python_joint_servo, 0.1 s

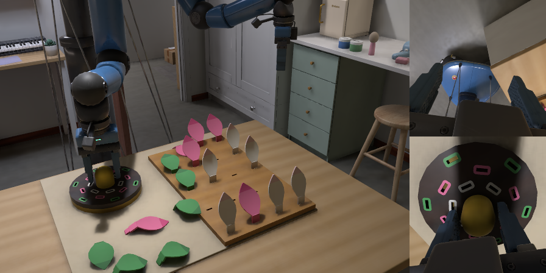R joints 76 -5 108 0 -103 168, 159 -531 59, 0 0 -100, 90 44 0, 54. L joints -22 32 82 0 -113 21, 571 22 191, 0 0 -100, 0 -100 0, 94. Torso joints 747. Base. Camera 581 -1303 581, -18 87 -45, 98 19 -3
right.servo_j([1.326, -0.082, 1.883, 0.000, -1.802, 2.932])
right.gripper.move(0.054)
left.servo_j([-0.376, 0.552, 1.429, -0.002, -1.980, 0.375])
left.gripper.move(0.094)
torso.move(0.747)
base.move(0.000, 0.000, 0.000)

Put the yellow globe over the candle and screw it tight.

right.servo_j([1.325, -0.081, 1.885, 0.000, -1.804, 2.732])
